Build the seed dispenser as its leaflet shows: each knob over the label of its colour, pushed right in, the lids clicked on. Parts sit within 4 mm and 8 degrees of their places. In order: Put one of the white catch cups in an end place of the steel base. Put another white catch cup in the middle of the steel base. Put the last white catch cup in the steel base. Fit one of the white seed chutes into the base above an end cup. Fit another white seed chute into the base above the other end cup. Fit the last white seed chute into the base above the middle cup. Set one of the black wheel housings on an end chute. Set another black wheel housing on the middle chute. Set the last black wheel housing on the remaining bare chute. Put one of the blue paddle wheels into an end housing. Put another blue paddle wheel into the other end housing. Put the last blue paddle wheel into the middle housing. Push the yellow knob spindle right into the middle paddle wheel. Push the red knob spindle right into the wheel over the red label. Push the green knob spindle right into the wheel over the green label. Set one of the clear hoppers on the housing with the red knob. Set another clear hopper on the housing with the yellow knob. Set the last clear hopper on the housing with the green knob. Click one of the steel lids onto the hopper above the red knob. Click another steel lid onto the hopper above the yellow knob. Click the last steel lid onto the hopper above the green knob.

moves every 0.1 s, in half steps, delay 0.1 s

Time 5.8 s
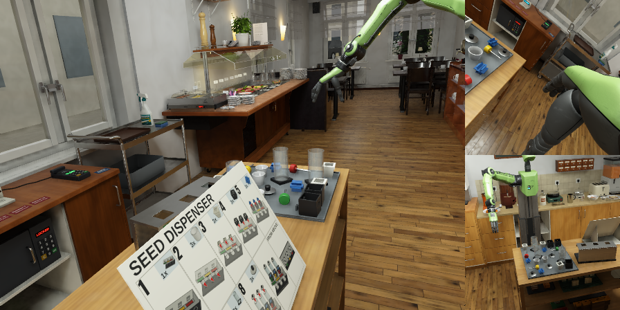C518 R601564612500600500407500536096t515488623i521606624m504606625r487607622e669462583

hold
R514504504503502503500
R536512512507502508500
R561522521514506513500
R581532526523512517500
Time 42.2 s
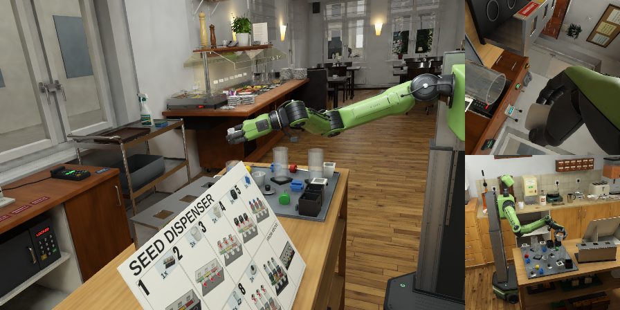C518 R499576524431532565431500428039t515517624i524571625m507572625r490543556e591580565

R561568502495502502500
R568588505497496503500
R570594506497492501500
R565586503498490499500
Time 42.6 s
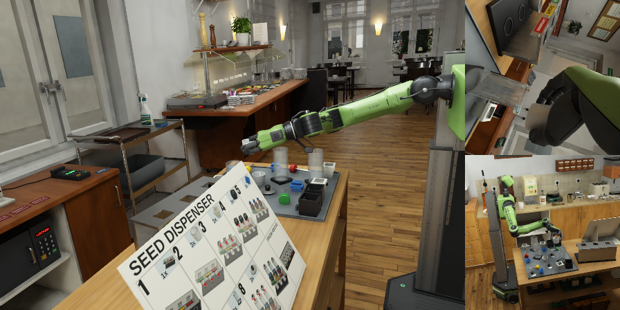C518 R511589524432535565430496429039t514517624i524571625m507572625r490543556e593578576

R555572501497490497500
R542558499498492495500
R529540500
R513518500499498497500
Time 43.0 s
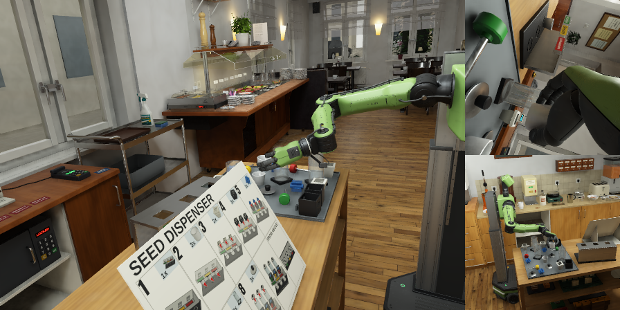C518 R524605525428537559435497424039t514517624i524571625m507572625r490543556e594566584

Rt501510499i500496500m499494499
hold
Ri500496499
Rm500494498 B503500500
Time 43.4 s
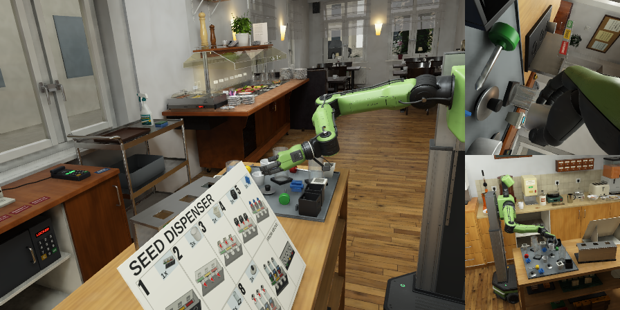C518 R525606525428537559436496424040t515517624i524572626m506572626r490543556e594567584

B512500500
B525500501
B538500502
B549500503
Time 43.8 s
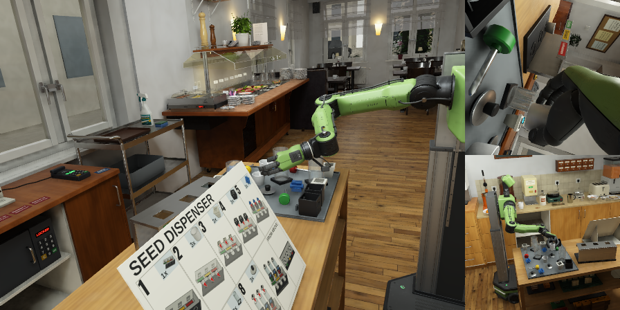C518 R523606522428537559436496424040t515517625i524571625m506572626r490543556e591567580

B557500504
R500500500 B563500504
B566500504
B566500503
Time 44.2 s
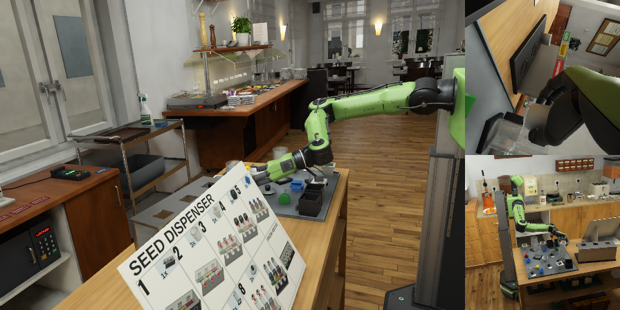C518 R510606497428537558436496423040t515517625i524571625m506572625r490543556e577567552

B563500503
B556500503
B547500503
B536500502
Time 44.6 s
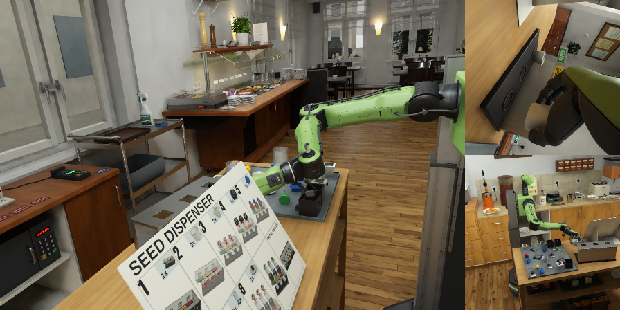C518 R499606475427537558437497423040t515517625i524571625m506572625r490543556e567567535

B524500501
B511500501
hold
hold
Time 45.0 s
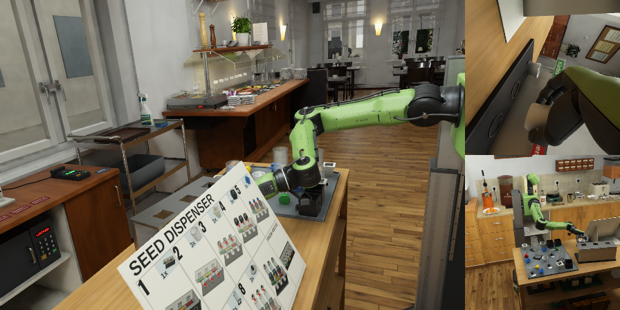C518 R494607464427537557437497422040t515517625i524571625m506572625r490543556e562567524

hold
hold
hold
hold
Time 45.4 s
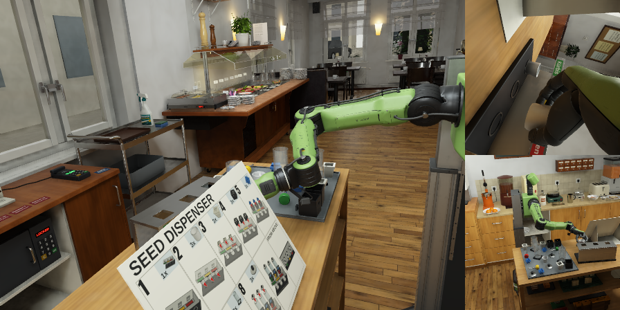C518 R494606464427537557437497422040t515517625i524571625m506572625r490543556e562567524

hold
R501480498501504503500
R499464497502506505500
R493470490501502503500
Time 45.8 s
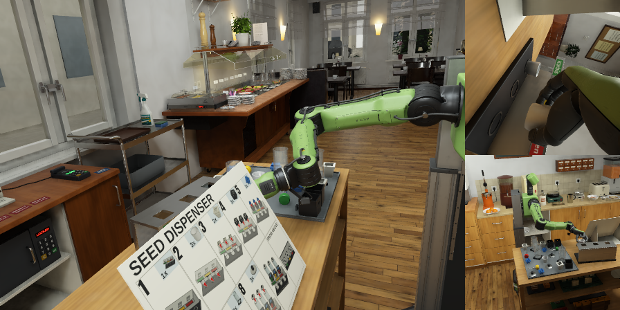C518 R494605465427537558437496423040t515517625i524571625m506572625r490543556e562568524

R486492483497498497500
R476518467494492489500
R465536451493488486500
R465542447495486487500
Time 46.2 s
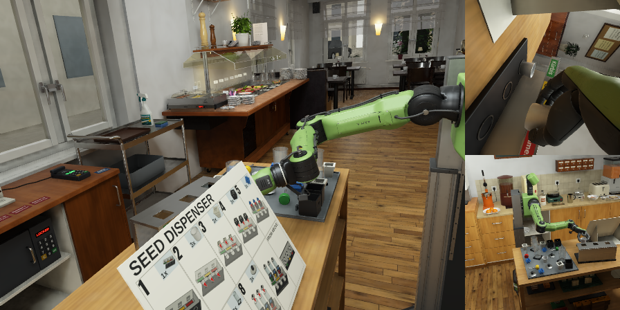C518 R491603461428540557437497422040t515517625i524571625m506572625r490543556e563578522

R469540448496486489500t500513498i499495499m500494498
R471536454497486492500t500514498i499494499m500493498
R468536465498488495500t500515498
R462536487
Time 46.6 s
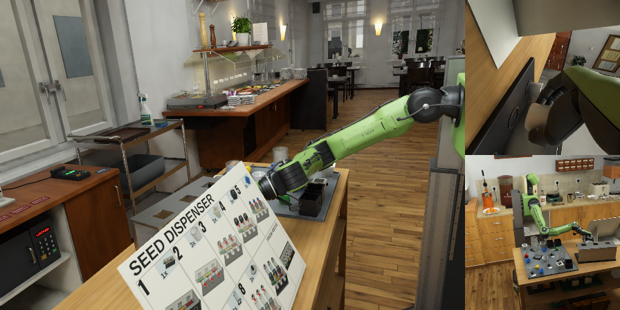C518 R484612450427548549444499417040t515517625i524571625m507572625r490543556e567595511

R456534509
R456530524
R462526526t500510498i499496499m500495498
R477516516
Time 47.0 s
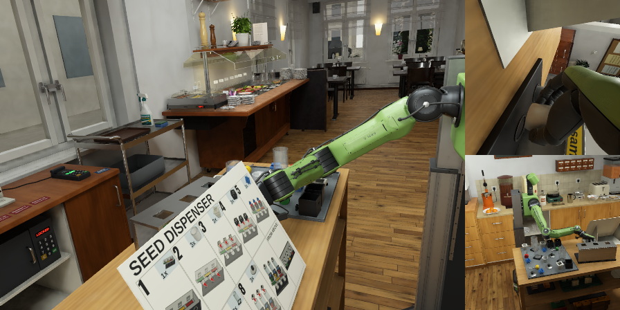C518 R474620451426549546447500415039t515517625i524571625m507572625r490543556e567598506

R491506505
hold
hold
hold
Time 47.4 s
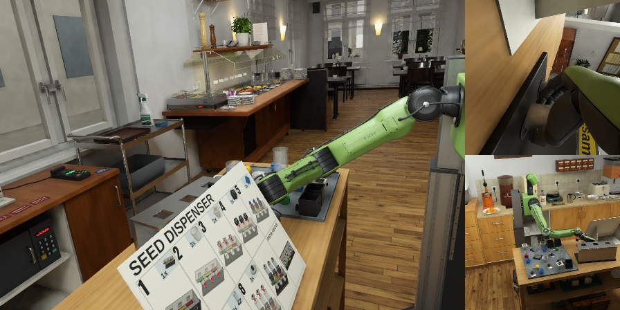C518 R472621452426549546447500415040t515517624i523571625m507572625r490543556e567598506

hold
R501498498
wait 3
R483502508500502500500
R466506517500504500500
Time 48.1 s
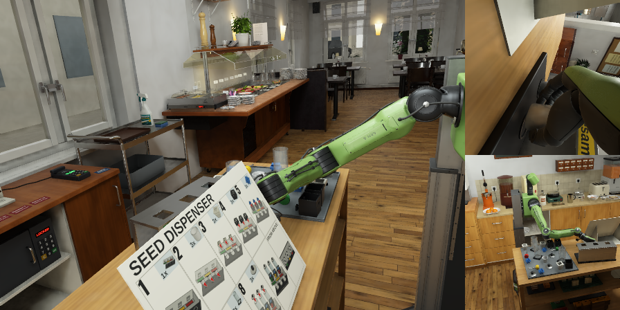C518 R472621452426549546447500415040t515517624i523571625m507572625r490543556e567598506

R461508522500504500500
R467508520
R480506515
R490506508
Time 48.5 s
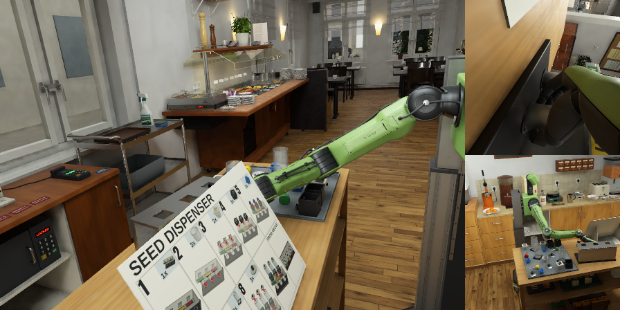C518 R464623456427549548445500417040t515517624i523571625m507572625r490543556e566597503

R497504503500500500500
R499502502
hold
hold
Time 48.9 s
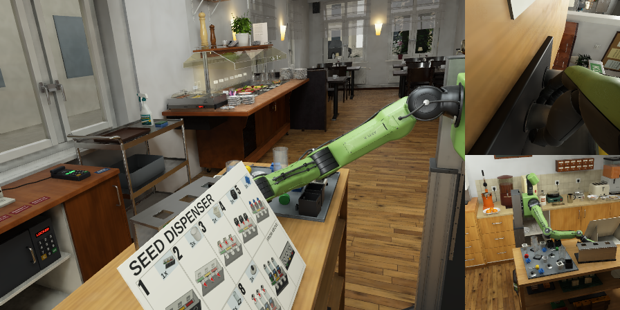C518 R463624457427549548445500417040t515517624i523571625m507572625r490543556e566597502

Rt500508499i500497499m500496499
Rt500503500i500499500m500499500
Rt500499500i500501500m500501500
Rt500498500i500502500m500502500
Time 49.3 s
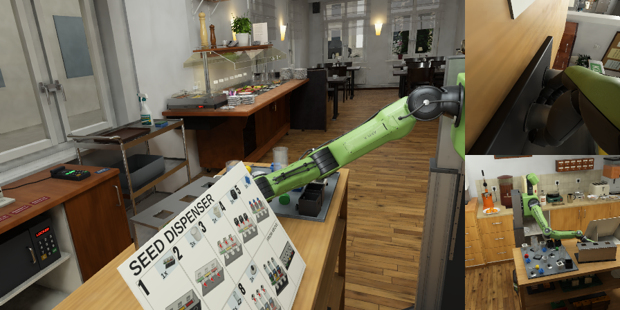C518 R463624457427549548445500417042t515516624i524572625m507573625r490543556e566597502

Rt500497500i500503500m500503500
Rt500496500i500504500m500504500
Rt500492500i500511500m500510500r500498504
Rt500495500r500497506
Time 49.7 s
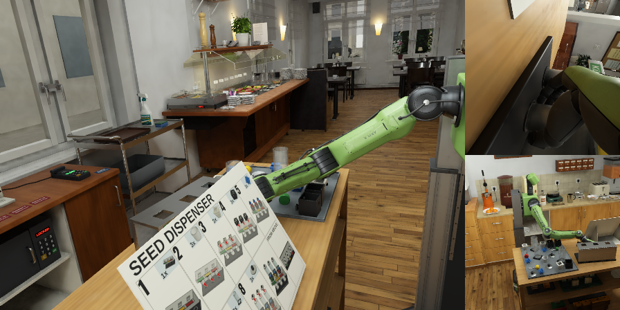C518 R463624457427549548445500417049t515513624i524576625m507577625r490543556e566597502

Rr500498508
hold
R503500499r500500504
R510494492
